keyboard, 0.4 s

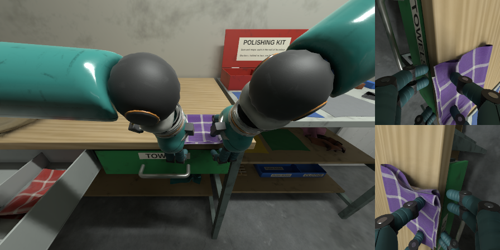R 77 237 276, -12 82 56, 15 57 -80, 33, tips 0 -28 146, 12 22 147, -12 23 146. L -16 237 276, 12 81 58, 12 -59 80, 33, tips 0 28 146, 12 -22 146, -12 -21 147. Base. Head 0 33. Camera 1056, 0 54 84, 100 0 0

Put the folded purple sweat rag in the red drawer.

R> r1 s3 i4 x7 thumb 0 1 0 index 0 -2 0 middle 0 -1 0 L> d1 r1 s3 i4 x14 thumb 0 -4 -1 index 0 3 -1 middle 0 1 0
